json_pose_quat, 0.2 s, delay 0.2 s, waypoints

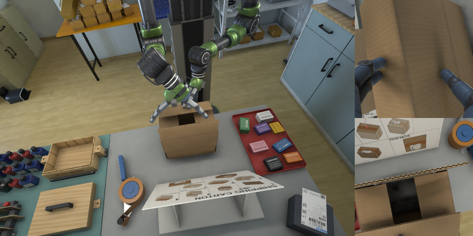R 519 -175 1062, 34 -8 -94, -15 -99 3, 126, tips 0 -103 127, 12 102 129, -12 102 129. L 380 -110 962, 71 -43 -56, -47 29 -83, 86, tips 0 50 146, 12 -50 146, -12 -55 146. Base. Camera 931 -185 1611, -61 1 -79, 15 98 -11
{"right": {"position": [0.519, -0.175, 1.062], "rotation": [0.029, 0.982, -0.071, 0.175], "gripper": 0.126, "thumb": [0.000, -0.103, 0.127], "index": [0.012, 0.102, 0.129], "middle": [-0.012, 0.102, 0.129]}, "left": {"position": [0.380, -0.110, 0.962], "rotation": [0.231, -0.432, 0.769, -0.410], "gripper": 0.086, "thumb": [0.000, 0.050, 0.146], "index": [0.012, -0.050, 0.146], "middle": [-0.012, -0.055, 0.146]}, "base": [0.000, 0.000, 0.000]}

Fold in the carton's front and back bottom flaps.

{"right": {"position": [0.561, -0.240, 1.064], "rotation": [0.015, 0.981, -0.043, 0.191], "index": [0.012, 0.103, 0.128], "middle": [-0.012, 0.103, 0.129]}, "left": {"position": [0.378, -0.109, 0.946], "rotation": [0.225, -0.438, 0.771, -0.405], "gripper": 0.070, "thumb": [0.000, 0.047, 0.146], "index": [0.012, -0.047, 0.146], "middle": [-0.012, -0.045, 0.147]}}
